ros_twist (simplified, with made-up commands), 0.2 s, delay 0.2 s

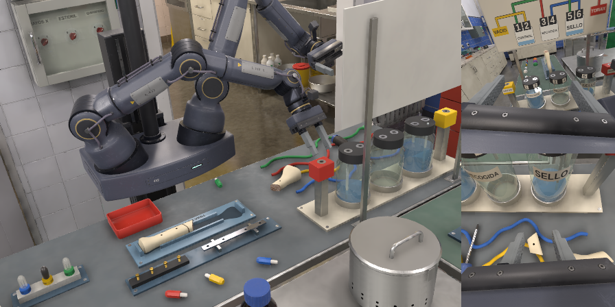R 419 362 100, 63 5 -78, 10 -100 1, 46. L 319 545 297, 100 -4 -8, -6 -96 -27, 110. Base. Camera 1340 -429 741, -78 41 -47, 51 86 -9

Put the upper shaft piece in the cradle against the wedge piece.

right_twist: {linear: {x: 0.000, y: 0.010, z: -0.046}, angular: {x: 0.01, y: -0.03, z: 0.17}}
right_gripper: {position: 0.046}
left_twist: {linear: {x: 0.000, y: 0.000, z: 0.000}, angular: {x: 0.00, y: 0.00, z: 0.00}}
left_gripper: {position: 0.110}
cmd_vel: {linear: {x: 0.000, y: 0.000}, angular: {z: 0.00}}
